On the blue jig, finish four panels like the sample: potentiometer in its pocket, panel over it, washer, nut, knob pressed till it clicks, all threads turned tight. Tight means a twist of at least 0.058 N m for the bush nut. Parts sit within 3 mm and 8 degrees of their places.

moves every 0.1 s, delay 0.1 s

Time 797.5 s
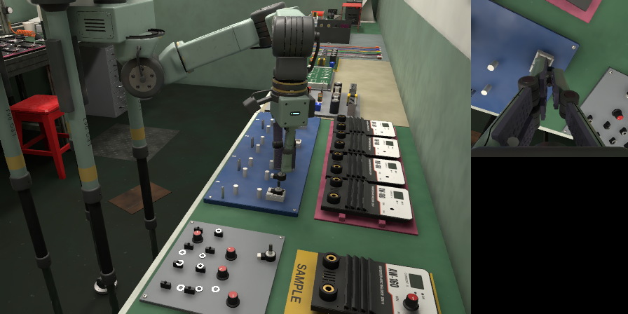C526 R528589429501600500516499401004e523536519

R514500553501498501500
R514500553
R514500552500498500500
R514500553500498500500
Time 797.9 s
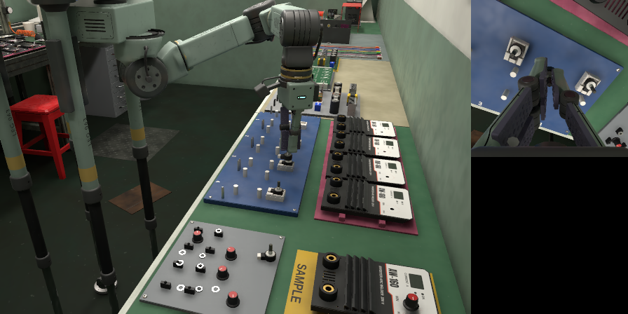C526 R534589451500600499519499402004e517537540

R514500552501498500500
R514500553501498500500
R513501551501498500500
R513503551501498500500
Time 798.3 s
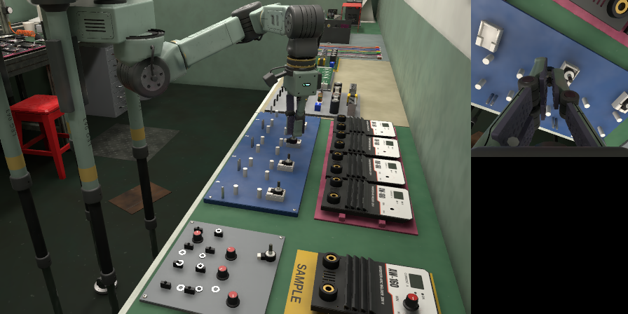C526 R539589470500600500521499402004e508541557

R512509544500498500500
R510515535
R506518520501499500500
R502517509
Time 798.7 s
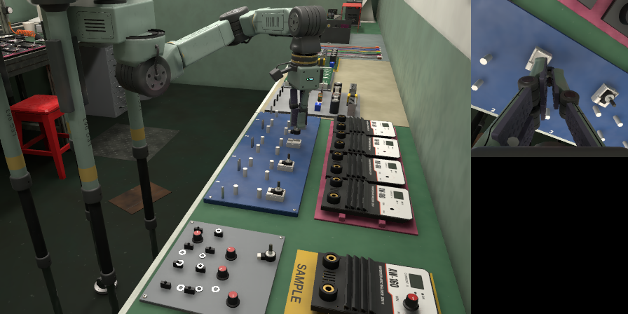C526 R543594487500600499523499403004e501546567

R500510501
hold
hold
hold
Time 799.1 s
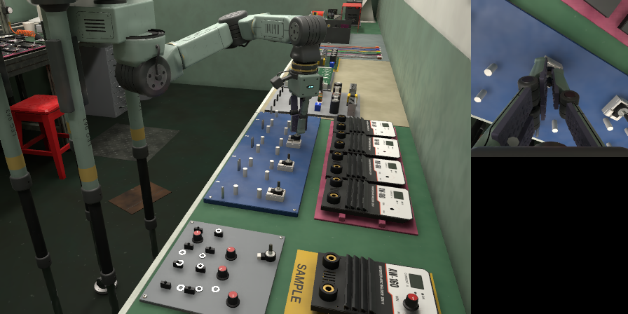C526 R543597488500600500524500403004e501547567

R500501500
R499502500
R499504501
R499505501
R500505500
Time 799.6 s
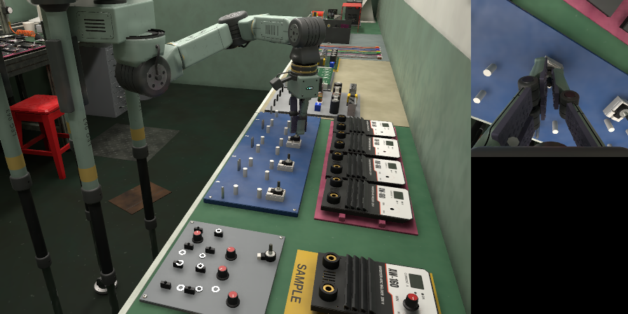C526 R543599488500600500524500403004e501547568

R500505499
R500505500
R500505500
R500500500
